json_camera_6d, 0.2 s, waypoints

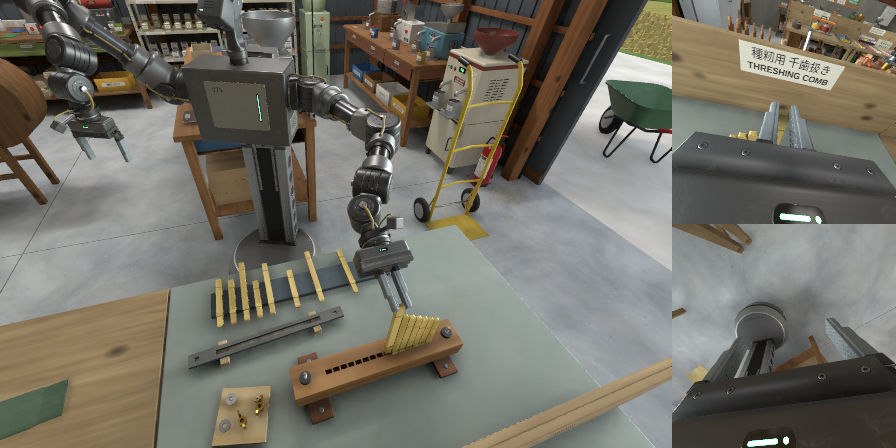R -709 -212 946, -2 74 67, -100 -8 5, 110. L 124 153 582, 28 84 -47, -95 19 -24, 15. Base. Camera 769, 3 -74 -67
{"right": {"position": [-0.709, -0.212, 0.946], "rotation": [-0.093, 0.670, -0.736, -0.995, -0.081, 0.052], "gripper": 0.110}, "left": {"position": [0.124, 0.153, 0.582], "rotation": [0.109, -0.514, -0.851, -0.953, 0.190, -0.237], "gripper": 0.015}, "base": [0.000, 0.000, 0.000]}

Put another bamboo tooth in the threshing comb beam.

{"right": {"position": [-0.709, -0.212, 0.946], "rotation": [-0.093, 0.670, -0.737, -0.995, -0.081, 0.052], "gripper": 0.110}, "left": {"position": [0.125, 0.157, 0.586], "rotation": [0.114, -0.515, -0.849, -0.953, 0.186, -0.240], "gripper": 0.000}, "base": [0.000, 0.000, 0.000]}
